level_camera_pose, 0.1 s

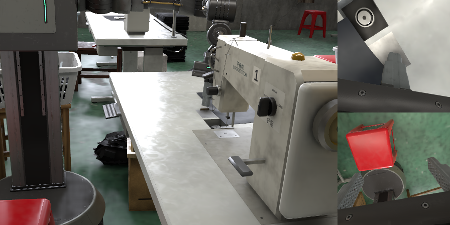R -624 257 880, 0 100 0, -97 0 -23, 110. L 136 410 1204, -13 96 -25, -86 1 51, 0. Camera 446, 2 35 94, 100 -5 0
R344564470500600500403500477110 L534603551487596475414501551000

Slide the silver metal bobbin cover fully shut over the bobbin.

L532603558493598481408501539000
